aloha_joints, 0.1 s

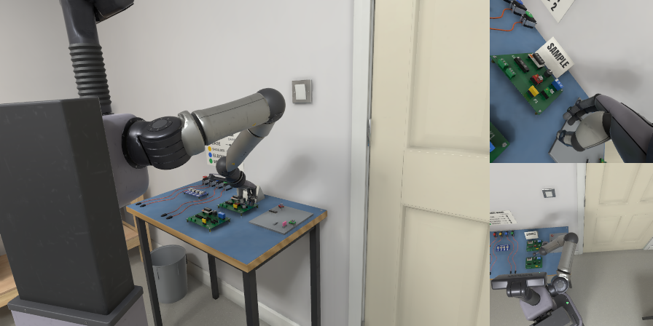R joints 114 47 31 118 38 57 -60, 476 -209 61, 2 -1 -100, 90 -43 2, 18, tips 12 24 104, 20 55 105, 5 54 105, -8 33 55. Torso joints 748. Base. Camera -525 -531 495, 92 29 -25, 28 -96 -7
[1.983, 0.829, 0.544, 2.067, 0.664, 1.002, -1.048, 0.22, 0.012, 0.024, 0.104, 0.020, 0.055, 0.105, 0.005, 0.054, 0.105, -0.008, 0.033, 0.055, 0.748, 0.000, 0.000, 0.000]

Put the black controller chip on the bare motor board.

[2.020, 0.886, 0.485, 1.882, 0.739, 0.809, -1.234, 0.22, 0.013, 0.024, 0.104, 0.019, 0.054, 0.105, 0.005, 0.055, 0.105, -0.008, 0.033, 0.056, 0.747, 0.000, 0.000, 0.000]
